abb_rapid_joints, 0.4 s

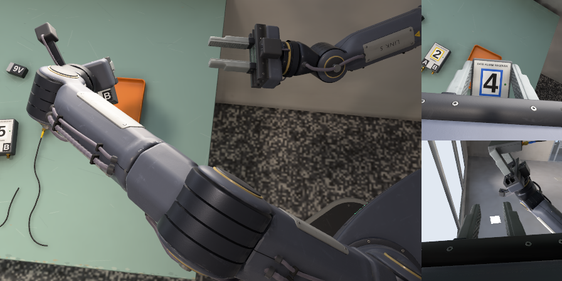R joints 24 92 65 98 124 26 129, 554 163 272, 51 83 23, -84 54 -8, 32. L joints 20 39 -1 65 18 48 128, 661 368 244, 52 -32 -79, -33 -93 16, 54. Torso joints 536. Camera 198 406 975, 29 -19 -94, -55 -83 0
T_ROB_R: MoveAbsJ [24.0,91.9,64.9,98.1,124.2,25.7,128.7], vmax, fine, tool0;
T_ROB_R: g_MoveTo 32.5;
T_ROB_L: MoveAbsJ [20.3,38.7,-0.9,65.2,17.7,47.9,128.0], vmax, fine, tool0;
T_ROB_L: g_MoveTo 54.3;
Set_torso [536.3];

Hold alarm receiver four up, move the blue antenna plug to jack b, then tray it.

T_ROB_L: MoveAbsJ [17.7,43.8,-3.0,56.6,9.6,57.6,120.7], vmax, fine, tool0;
T_ROB_L: g_MoveTo 44.3;
